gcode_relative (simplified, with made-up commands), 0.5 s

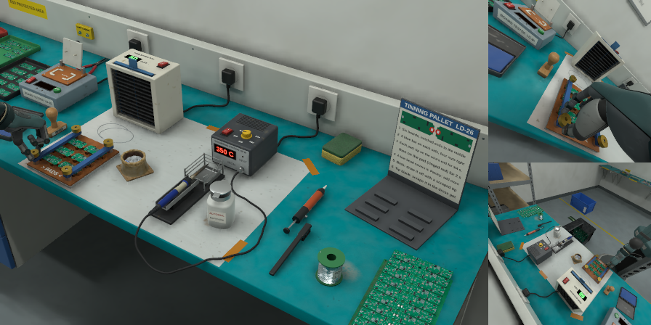R 400 301 48, 0 0 -100, 77 63 0, 5, tips 6 32 124, 25 60 125, 7 45 70. Base. Camera 832 -947 917, 6 80 -60, 100 -7 0

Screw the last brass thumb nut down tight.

G91 G1 X0.0 Y0.0 Z0.0 A0.0 B0.0 C0.0 S0.0
M100 (thumb) 3.0 -10.1 1.7
M100 (index) -6.9 11.1 2.6
